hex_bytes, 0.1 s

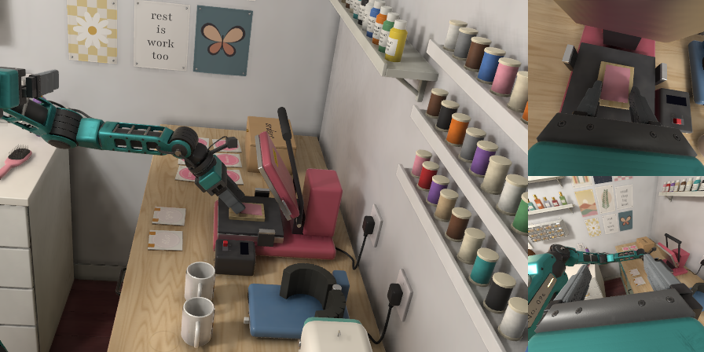R -334 339 874, 12 20 97, 99 -6 -11, 94. L 24 773 1303, 69 72 4, 6 0 -100, 50. Camera 869, 5 47 88, 99 -11 0

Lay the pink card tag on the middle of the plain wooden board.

8008008008008008000008067F38078008008007CD
